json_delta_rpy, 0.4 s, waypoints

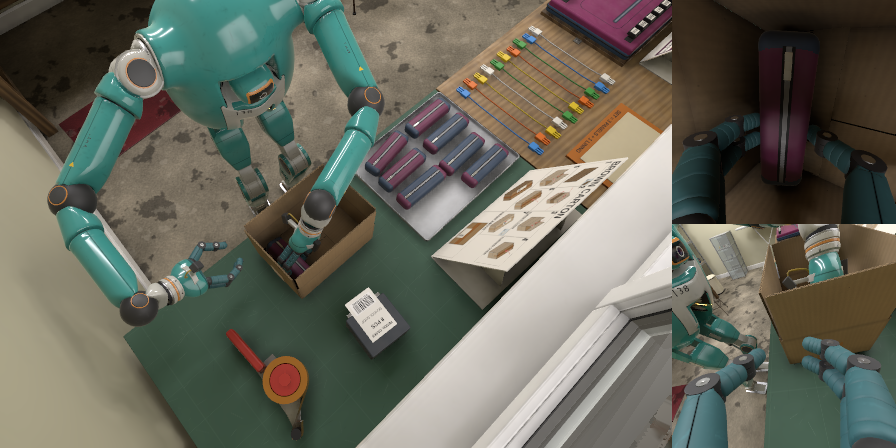R 499 -278 155, -21 84 -50, 97 13 -19, 40, tips 0 -29 145, 12 28 147, -12 28 146. L 568 -145 44, 8 -45 -89, -17 87 -45, 46, tips 0 32 145, 12 -31 146, -12 -31 146. Base. Camera 908 -208 1096, -33 19 -93, 55 84 -2

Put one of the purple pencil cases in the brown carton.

{"right": {"thumb": {"thumb_x": 0.0, "thumb_y": -0.3, "thumb_z": 0.1}, "index": {"index_x": 0.0, "index_y": -0.2, "index_z": -0.6}, "middle": {"middle_x": 0.0, "middle_y": 0.6, "middle_z": 0.1}}, "left": {"position": {"x": -0.2, "y": -0.6, "z": -0.1}, "rotation": {"roll": -0.2, "pitch": 0.0, "yaw": 0.1}, "grip": 0.42, "thumb": {"thumb_x": 0.0, "thumb_y": 3.4, "thumb_z": 0.3}, "index": {"index_x": 0.0, "index_y": -3.8, "index_z": 0.1}, "middle": {"middle_x": 0.0, "middle_y": -3.8, "middle_z": 0.0}}, "base": {"forward": -0.1, "left": 0.1, "turn_left": 0.0}}
